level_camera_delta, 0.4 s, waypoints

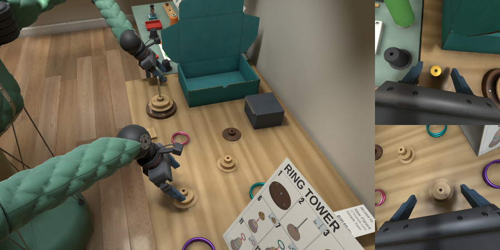R -47 737 562, 49 87 8, 15 0 -99, 110. L -129 781 1186, 58 81 4, 8 0 -100, 70. Base. Camera 816, -2 68 74, 100 2 0

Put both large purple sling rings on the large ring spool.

R533502387500500500500 L500500500 B500500500
